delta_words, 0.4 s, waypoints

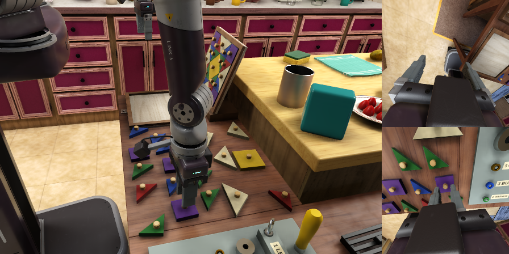R 11 448 409, 0 100 0, 34 0 -94, 26. L -173 305 1133, 1 100 0, 42 0 -91, 94. Base. Camera 502, 3 55 83, 100 -5 0

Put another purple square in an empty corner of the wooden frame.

R left 1 down 28 L right 0 tipaway 0 B500500500
